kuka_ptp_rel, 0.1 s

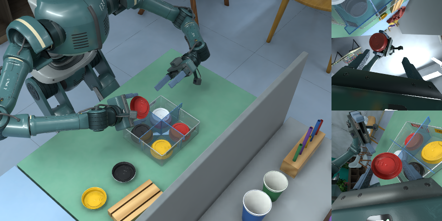R joints 75 59 -85 112 -48 42 -18, 416 -74 945, 0 88 -47, 70 -34 -63, 82. L joints 41 44 -44 104 -52 52 -111, 440 43 986, 0 -99 -13, 70 -10 70, 91. Torso joints 343. Base. Camera 1116 -802 2072, -41 52 -75, 76 65 3

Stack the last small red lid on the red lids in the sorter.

R: PTP_REL {A1 -3.42, A2 -1.50, A3 2.84, A4 -1.13, A5 3.87, A6 -1.15, A7 -4.43}
R: GRIP(79.8)
L: PTP_REL {A1 -0.51, A2 -0.34, A3 0.29, A4 -0.23, A5 0.90, A6 0.22, A7 -0.63}
